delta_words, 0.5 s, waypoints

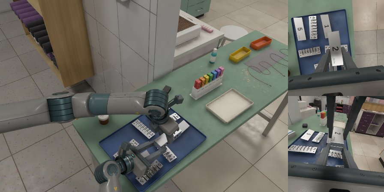R 73 832 539, 71 33 62, 65 0 -76, 40. L 99 798 562, 21 96 18, 65 0 -76, 40. Camera 921, 1 71 70, 100 -1 0

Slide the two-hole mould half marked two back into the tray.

R right 0 close 10 L up 5 tipaway 1 tipright 2 close 10
